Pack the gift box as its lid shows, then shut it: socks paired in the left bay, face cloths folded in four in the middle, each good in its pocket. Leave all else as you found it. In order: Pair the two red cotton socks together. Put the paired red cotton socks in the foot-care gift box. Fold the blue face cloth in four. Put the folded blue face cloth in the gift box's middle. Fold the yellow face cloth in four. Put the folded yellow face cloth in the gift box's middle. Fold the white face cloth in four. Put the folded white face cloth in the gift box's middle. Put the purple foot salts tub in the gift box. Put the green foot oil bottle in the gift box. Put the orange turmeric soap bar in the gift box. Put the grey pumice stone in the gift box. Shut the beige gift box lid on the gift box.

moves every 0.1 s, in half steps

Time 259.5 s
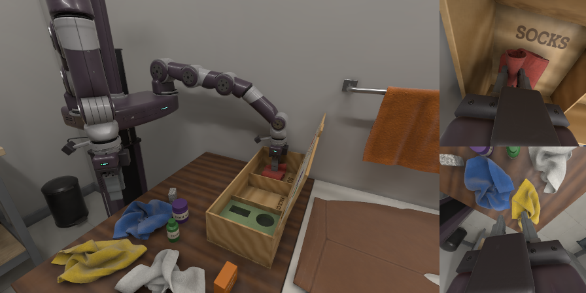C523 R427581370500600500526500403036e417456383 L561617463503600506455507411024e505522482

L501492506
L500488504
L498482505
L498476505
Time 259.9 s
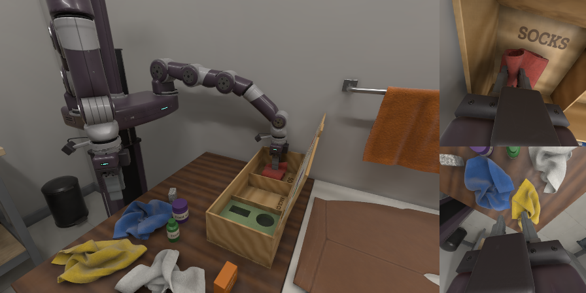C523 R427581370500600500526500403036e417456383 L562615464504600506456507411024e505520483

L497470504500500500503
L496466502
L496460500
L496456497
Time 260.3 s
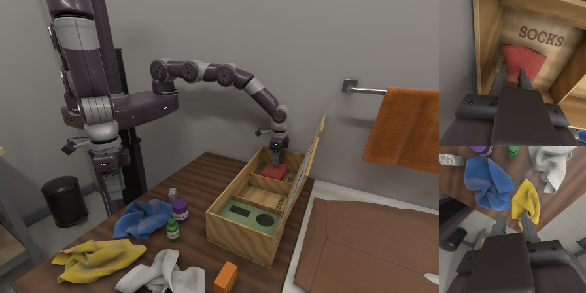C523 R427581370500600500526500403036e417456383 L562608464504600506456507411027e506512482

L493450495
L486442491495500498500
L480436488492502497500
L476436488490502498500
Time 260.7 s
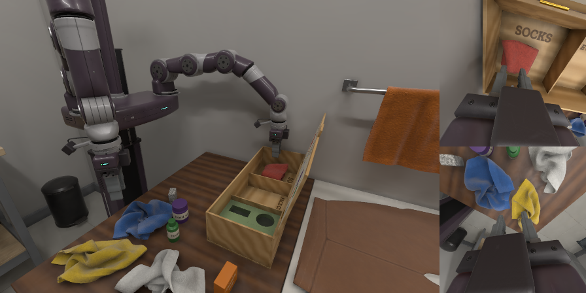C523 R427581370500600500526500403036e417456383 L560597462505600503455505411027e504498482

L475440486488500499500
L479452491
L486470494
L492486497
